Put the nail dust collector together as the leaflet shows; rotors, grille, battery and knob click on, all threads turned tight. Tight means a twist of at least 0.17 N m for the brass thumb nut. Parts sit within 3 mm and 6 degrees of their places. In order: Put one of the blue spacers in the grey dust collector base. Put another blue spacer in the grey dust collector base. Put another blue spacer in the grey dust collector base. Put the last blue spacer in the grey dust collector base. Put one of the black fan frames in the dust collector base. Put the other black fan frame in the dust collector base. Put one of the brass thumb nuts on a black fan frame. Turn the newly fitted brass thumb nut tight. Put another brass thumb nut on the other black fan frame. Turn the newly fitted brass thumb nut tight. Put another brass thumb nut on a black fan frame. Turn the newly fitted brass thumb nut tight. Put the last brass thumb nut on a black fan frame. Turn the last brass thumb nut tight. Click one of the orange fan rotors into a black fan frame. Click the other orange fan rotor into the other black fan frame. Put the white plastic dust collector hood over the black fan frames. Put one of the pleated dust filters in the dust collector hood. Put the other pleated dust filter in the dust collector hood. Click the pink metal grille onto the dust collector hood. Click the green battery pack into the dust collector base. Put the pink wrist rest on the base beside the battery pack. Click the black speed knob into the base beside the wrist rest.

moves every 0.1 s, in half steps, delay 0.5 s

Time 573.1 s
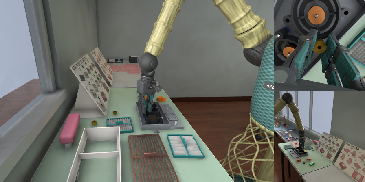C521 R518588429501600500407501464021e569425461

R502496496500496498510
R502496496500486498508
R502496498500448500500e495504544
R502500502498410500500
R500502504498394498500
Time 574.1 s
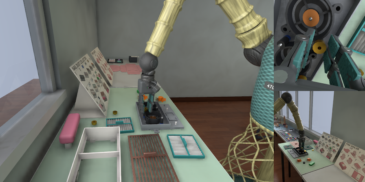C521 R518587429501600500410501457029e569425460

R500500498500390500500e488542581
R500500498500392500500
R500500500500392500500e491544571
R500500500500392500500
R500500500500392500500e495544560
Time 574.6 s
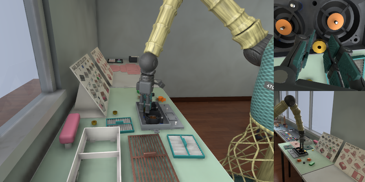C521 R518587429501600500480500402029e567431477

R500500498500392500500
R502500498500390500500e496544550
R500500498500390498500
R500500500500394498500e497538540
R500500498498396500500
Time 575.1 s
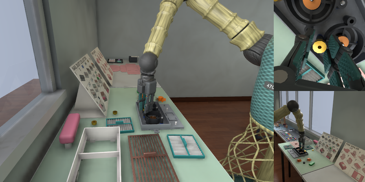C521 R518587428501600500574500433029e564442497

R502500498498396500500e498532532
R500500500500398500500e497532528
R500500500500396500500
R500500500500396500500e499528522
R500498498500396500500
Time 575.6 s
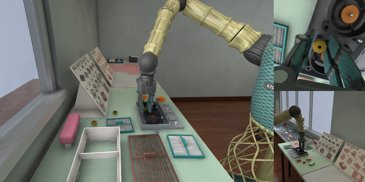C521 R518587428501600500593499538029e564455511

R502500500500396500500e500528520
R500500500500396500500
R500500500500396500500e500526518
R500500498500420500500
R500500498500462500500
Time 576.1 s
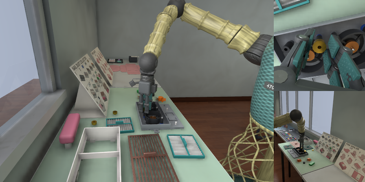C521 R518587428501600500520499598029e563463518

hold
hold
hold
R502500500500504500489
R502500500500512500500
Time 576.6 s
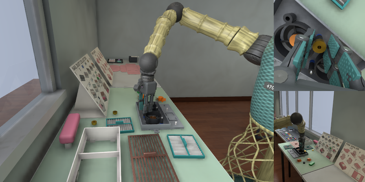C521 R518587428501600500447500585029e563468521

R500500498500546500500e499460472
R500498498500584500500
R500498500500602500500
R500498500500606500496
R500498500500604500500e502468470
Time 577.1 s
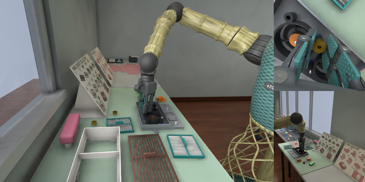C521 R518587428501600500451500587021e563467521

R500498498500604500500
R500498498502604500500e502466468
R500498498502608500500
R500498498502610500500e503462458
R500498498502610500500
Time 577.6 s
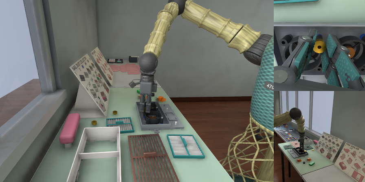C521 R518588428501600500537500593021e563456512

R500498498500608500500
R500498498500608500500e507456444
R500498498502608500500
R500498498502610500500e508456433
R500498498502610500500
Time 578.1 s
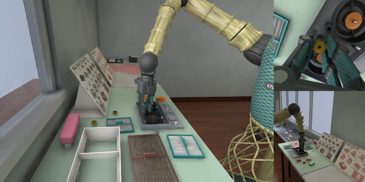C521 R518588428501600500599499517021e564446502

R502498498502608500500
R502498498502608500500
R502498496502610500500e512466421
R502496496502608500500
R502496496502608500500
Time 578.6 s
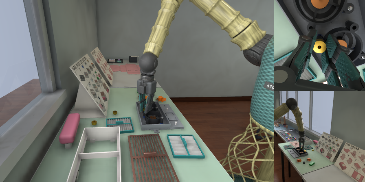C521 R518588429501600500565499424021e566435485

R502496496502608498500
R502496496502608498500
R502496496502608500500
R502496496502608500500e513488427
R502496496502608500500
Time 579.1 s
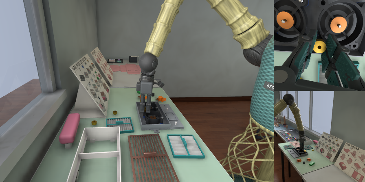C521 R518588429501600500479500402021e568427468

R502496496500608500500
R502496496500576500500
R502496496500532500500
hold
hold
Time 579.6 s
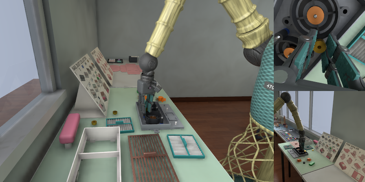C521 R518588429501600500402501478021e571423444

R502496496500494500510
R502496496500484500508
R502496496500446498500
R502498500500404498500e488502567
R500502504498384500500
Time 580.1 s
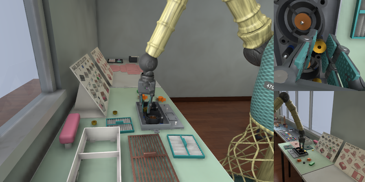C521 R518588429501600500401501513021e572422437

R500502504498382500500
R502500498500382500500
R500498496500382500500e488518583
R500498500500382500500
R500500504498384500500
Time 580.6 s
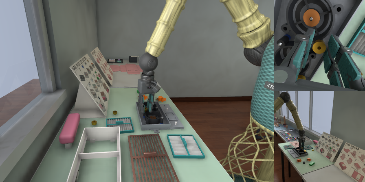C521 R518587429501600500412501453029e571423449

R500500500498384500500e485534593
R500500498500384500500
R500500500500382500500e487544585
R500502500500382500500
R500500500500386500500e490548577
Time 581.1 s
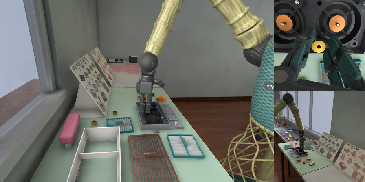C521 R519587429501600500504500400029e568428471

R500500498500388500500
R500500500500390500500
R502500500500392500500e493546554
R500498498500392500500
R500500500498392498500e495544544
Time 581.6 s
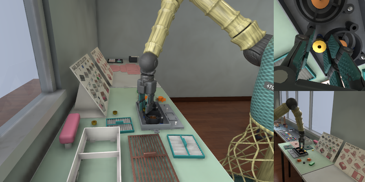C521 R518587428501600500591499459029e565440494

R500500498500392498500
R502502500500394500500e498538536
R500500498500394500500
R500500500498396500500e498534530
R500498498498404500500
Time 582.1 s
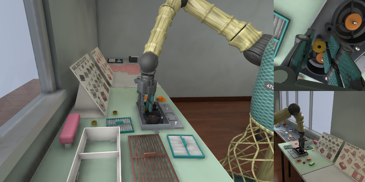C521 R518587428501600500582499557029e564451508

R502500500500440500500
hold
R500500498
hold
R500500500500500500489
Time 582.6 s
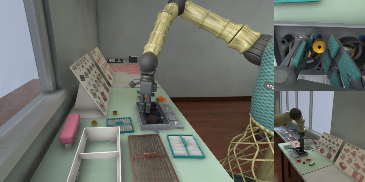C521 R518587428501600500499500600029e563460516

R500500500500502500500
R500498498500512500500e500502502
R500498498500548500500
R500498498500584500500e500478482
R500498498500602500496
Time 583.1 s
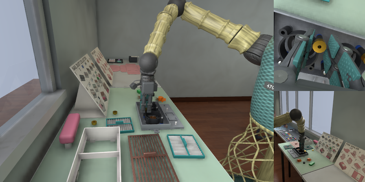C521 R518587428501600500489500599028e563460516

R500498498500606500500e503468472
R500498498502606500500
R500498498502608500500e502464464
R500498498502608500500
R500498498500606500500
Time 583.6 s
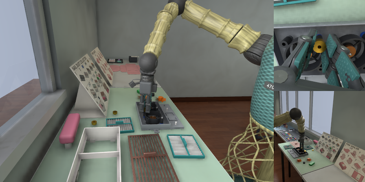C521 R518587428501600500542500591021e563456512

R500498498502608500500e504460450
R500498498502610500500
R500498498500612500500
R500498498500614500500e509454431
R500498498502616500500
